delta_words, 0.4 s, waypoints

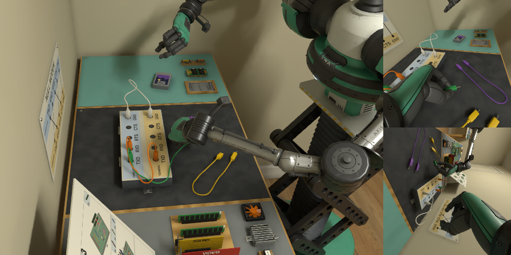R -57 608 1136, -77 58 -27, 34 1 -94, 14, tips 15 27 124, 15 68 126, 6 43 74, -10 40 66, -21 39 59. L 57 757 886, 31 88 34, 72 1 -69, 0, tips 16 -36 124, 17 -57 126, 6 -44 67, -10 -40 59, -21 -40 54. Base. Camera 1629, 4 63 78, 100 -7 0

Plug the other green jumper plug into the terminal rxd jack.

R down 1 open 1t499500500i500500500m500500500r500500500l500500500 L left 40 up 30 near 10 tipnear 18 cw 5 tipleft 23t501487496i501512496m500499497r500499498l500499498 B500501500
